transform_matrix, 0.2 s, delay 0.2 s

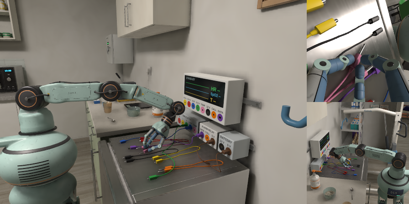R -264 -501 24, -10 69 -72, 81 48 35, 12, tips 0 -16 146, 13 7 146, -8 9 144. Base. Camera -1095 -196 483, 90 -36 -24, -38 -93 0
matrix: -0.583 0.807 -0.096 -0.264 0.544 0.476 0.691 -0.501 0.603 0.351 -0.716 0.024; gripper: 0.012; thumb: 0.000 -0.016 0.146; index: 0.013 0.007 0.146; middle: -0.008 0.009 0.144
base: 0.000 0.000 0.000

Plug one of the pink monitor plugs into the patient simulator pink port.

matrix: -0.603 0.788 -0.124 -0.271 0.537 0.516 0.668 -0.502 0.590 0.336 -0.734 0.035; gripper: 0.027; thumb: 0.000 -0.020 0.147; index: 0.018 0.011 0.147; middle: -0.019 0.011 0.147
